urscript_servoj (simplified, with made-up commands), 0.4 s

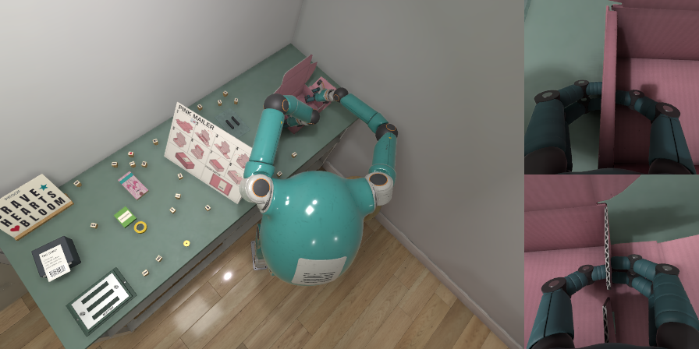R joints 90 49 -69 67 86 -36 84, 738 -120 820, 53 45 -72, 65 -76 0, 0, tips 0 -9 129, 12 5 130, -12 5 131. L joints 132 18 -124 83 -93 68 44, 573 39 815, 43 41 -80, 66 -75 -2, 4, tips 0 9 129, 12 -13 129, -12 -12 129. Torso joints 411. Base. Camera -312 359 2133, 40 -14 -91, -5 -99 12
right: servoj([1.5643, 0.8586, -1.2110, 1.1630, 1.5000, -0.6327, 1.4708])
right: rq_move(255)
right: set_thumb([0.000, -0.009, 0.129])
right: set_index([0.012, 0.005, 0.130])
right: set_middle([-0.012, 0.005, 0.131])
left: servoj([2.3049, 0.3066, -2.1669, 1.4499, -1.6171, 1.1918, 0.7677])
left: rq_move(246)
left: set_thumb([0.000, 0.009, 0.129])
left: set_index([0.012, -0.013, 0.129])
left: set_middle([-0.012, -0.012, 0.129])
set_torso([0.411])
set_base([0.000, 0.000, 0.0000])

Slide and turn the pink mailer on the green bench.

right: servoj([1.5290, 0.9423, -1.2607, 1.4920, 0.9868, -0.6734, 2.1789])
right: set_thumb([0.000, 0.006, 0.117])
right: set_index([0.012, -0.008, 0.121])
right: set_middle([-0.012, -0.008, 0.121])
left: servoj([2.3319, 0.4527, -2.2380, 1.7162, -1.8549, 1.0755, 0.8145])
left: rq_move(255)
left: set_thumb([0.000, -0.007, 0.117])
left: set_index([0.012, -0.001, 0.123])
left: set_middle([-0.012, -0.001, 0.123])
set_base([0.000, 0.000, 0.0002])
